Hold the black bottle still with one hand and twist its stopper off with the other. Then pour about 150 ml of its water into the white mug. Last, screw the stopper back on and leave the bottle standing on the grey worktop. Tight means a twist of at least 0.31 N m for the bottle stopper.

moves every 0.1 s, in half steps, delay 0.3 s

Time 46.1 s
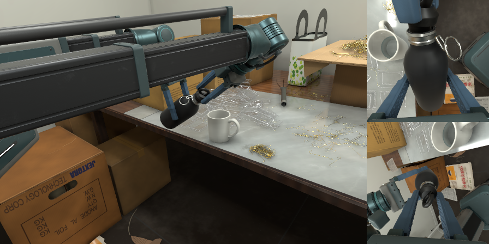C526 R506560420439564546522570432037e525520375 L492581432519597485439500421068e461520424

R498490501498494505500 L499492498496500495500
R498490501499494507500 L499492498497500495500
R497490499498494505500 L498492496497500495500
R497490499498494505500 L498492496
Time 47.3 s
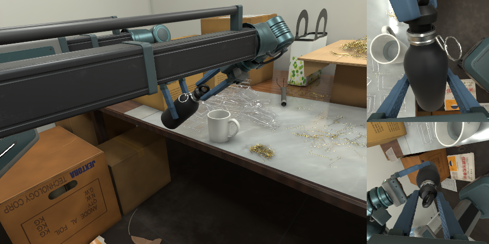C526 R505558420430561538523569431037e530520381 L493580431525595481438500421068e459520426

R496498500
R494498501500500500500 L497494499499500498500
R494498501 L499494498
R494498501500500500500
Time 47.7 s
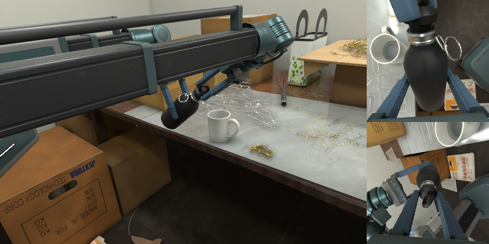C526 R505558420430561538523569431037e530520381 L493580431525595481439500421068e458520426

R496500500498502501500
R496498500491508504500 L499494498500500500500
R497494499486516509500
R497494499481520511500 L499494498499500498500
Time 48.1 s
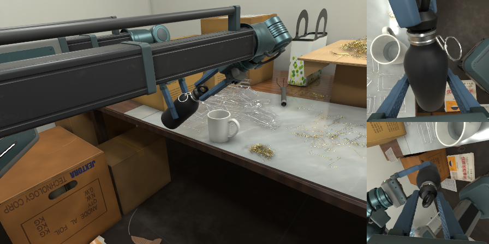C526 R504559421430561537523568431037e529520381 L493579431526595480438500421068e458520426

R496494500478524515500
R496496500476526516500 L498494496499498498500
R496496497478524515500 L498494496499498498500
R496496497480524514500 L499494498499500498500
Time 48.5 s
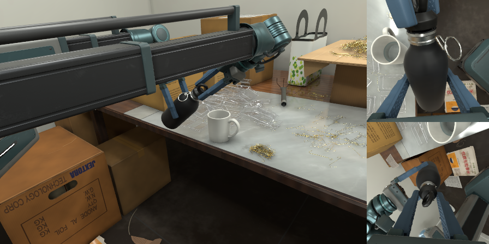C526 R504558421431560539506559420037e528520381 L493579431526594479438500421068e458520427

R497496499480522514500
R497496499485516510500 L499494498
R496496497490510507500
R496498497
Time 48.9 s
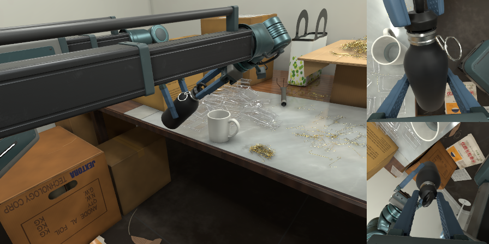C526 R504557421431559542487547413037e528520379 L493579431528594479438500421068e457520427

hold
R496498497498500501500
hold
hold
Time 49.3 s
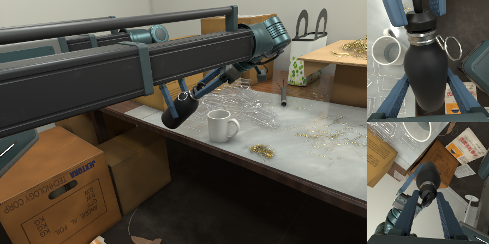C526 R504557422432559543480541411037e527520378 L493579431528594478438500421068e457520427

R498498496
R498498496500498500510
hold
R498496496
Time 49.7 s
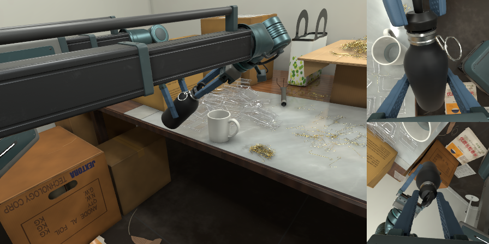C526 R504557421432559543479541411037e527520378 L493579431528594478438500421068e457520427

hold
hold
R499498498
hold
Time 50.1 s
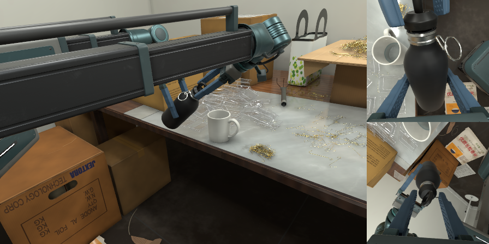C526 R504557421432559543479541411047e528520378 L493579431528594479439500421068e457520427

R499498498506496495500 L497496499
R499500498513490490500 L497498499501500502500
R499502498518486487500 L497498499502500504500
R499502498523484483500 L497500499504500503500
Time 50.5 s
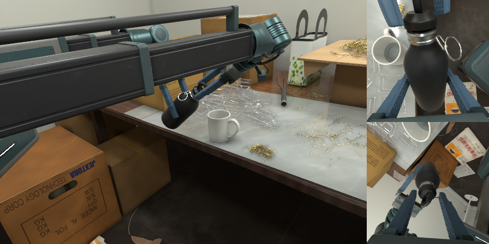C526 R504557421432559543481543411047e528520378 L493579431528594479438500421068e457520427

R499504498524482480500 L496498497504500503500
R499502498524482480500 L496498497504500503500
R499502498524482480500 L497498499504500503500
R501502497524484480500 L497498499502500504500
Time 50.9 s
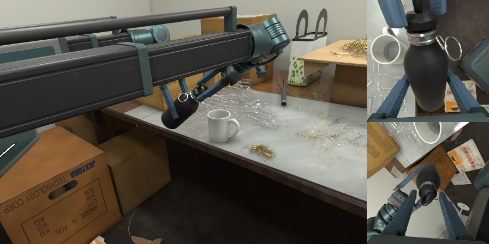C526 R505559421435561544498557418047e526520378 L493579431525595480438500421068e458520426

R499500498519486484500 L497498499502500504500
R499500498514490487500
R499500498507494492500
R498496496504498498500
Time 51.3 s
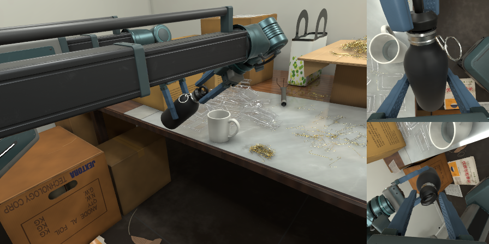C526 R505560421438563546517569429047e524520376 L493580431523596482438500421068e459520425

R497496499
R497496499500500500479
hold
hold
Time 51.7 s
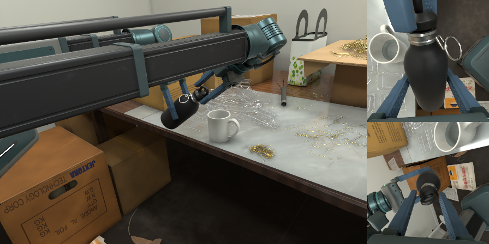C526 R505560421439563547521571432047e524520376 L493580431523596482438500421068e459520425

hold
hold
R499496498
R499496498499502503500
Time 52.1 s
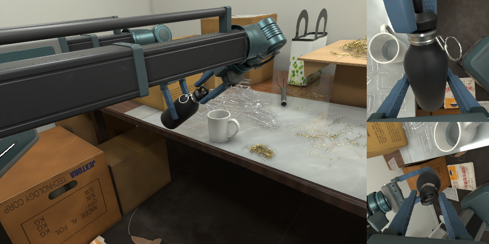C526 R505560421439564547521570432038e524520376 L493580431523596482438500421068e459520426

R499496498489512510500
R497496499476526520500
R497496499460544532500
R497496499447558543500
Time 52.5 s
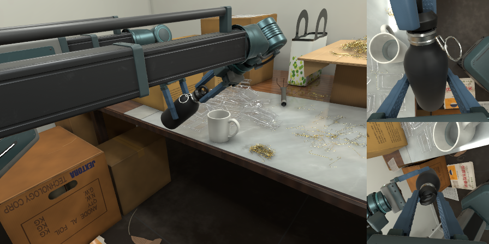C526 R505560421438564546516568429037e524520376 L493580431523596482439500421068e459520426

R497496499441564548500
R497496499439566549500
R497496499437564550500
R496496497437564550500
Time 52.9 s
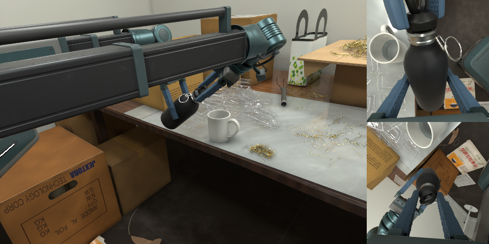C526 R505560422439563547468535412037e524520376 L493580431523595481439500421068e459520426

R496496497437564550500
R496496497437564550500
R496496497437564550500
R496496497437564550500
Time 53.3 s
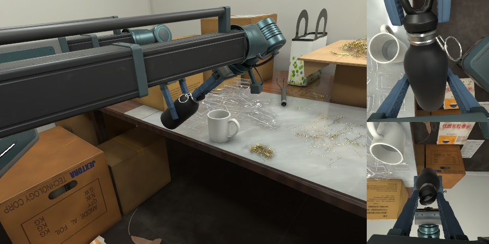C526 R505560422439563548429485431037e524520376 L492580431523595481439499421068e459520426

R496496497438562552500
R496496497438562552500
R496494497438564552500
R496494497438564552500
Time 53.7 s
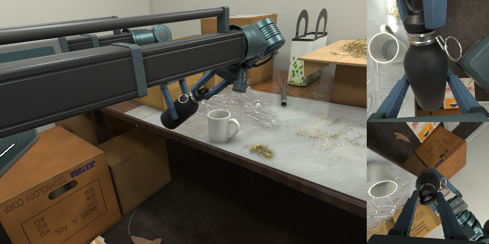C526 R505560422440564548426433497037e523520376 L492580431523596482439500421068e459520426

R496494497440564551500
R496494497440564551500
R495494498440564551500
R495494498440566551500
